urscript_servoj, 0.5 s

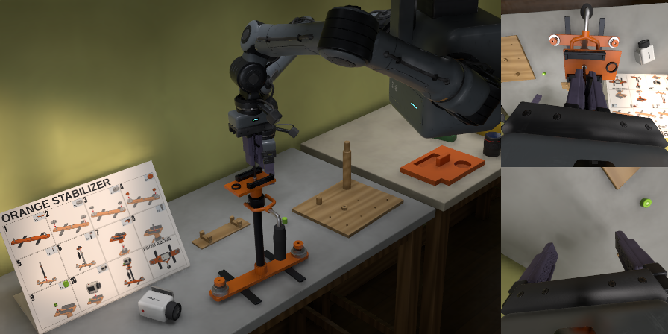R joints 70 60 -90 112 -78 -15 140, 395 -309 104, 0 0 -100, 0 100 0, 94. L joints 123 16 -115 98 -71 30 98, 482 67 347, 0 0 -100, 95 30 0, 8. Torso joints 516. Base. Camera 671 1467 1049, -11 -88 -46, -99 16 -6
servoj([1.2304, 1.0552, -1.5681, 1.9628, -1.3593, -0.2653, 2.4501]) # right
rq_move(0) # right
servoj([2.1508, 0.2736, -2.0061, 1.7082, -1.2351, 0.5164, 1.7030]) # left
rq_move(233) # left
set_torso([0.516])
set_base([0.000, 0.000, 0.0000])

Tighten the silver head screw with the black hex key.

servoj([1.2313, 1.0560, -1.5676, 1.9635, -1.3603, -0.2646, 2.4503]) # right
servoj([2.1491, 0.2794, -2.0023, 1.7111, -1.2336, 0.5151, 2.0677]) # left
rq_move(255) # left
set_base([0.000, 0.000, -0.0001])
